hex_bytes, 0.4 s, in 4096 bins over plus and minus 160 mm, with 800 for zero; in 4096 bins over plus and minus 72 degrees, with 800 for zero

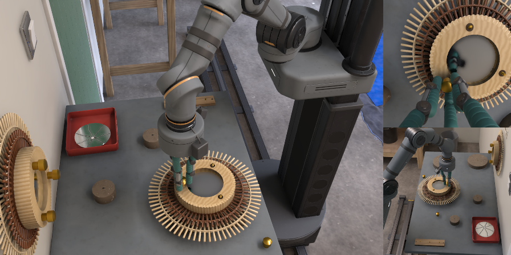R -21 787 631, 0 100 0, 98 0 21, 20. Camera 886, 0 69 72, 100 0 0

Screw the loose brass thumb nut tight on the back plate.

8008008007FE7FCD84E95
